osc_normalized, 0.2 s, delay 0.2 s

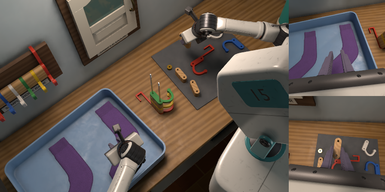R 552 -404 161, 44 -18 -88, -39 -92 0, 23. L 518 148 146, 55 -15 -82, -26 -97 0, 27. Base. Camera 98 384 1331, 33 -34 -88, -81 -59 -8

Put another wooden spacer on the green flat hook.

[-0.050, 0.275, 0.170, -0.002, -0.010, 0.049, 1.00, 0.000, 0.000, 0.000, 0.000, 0.000, 0.000, 0.58, 0.000, 0.000, 0.000]
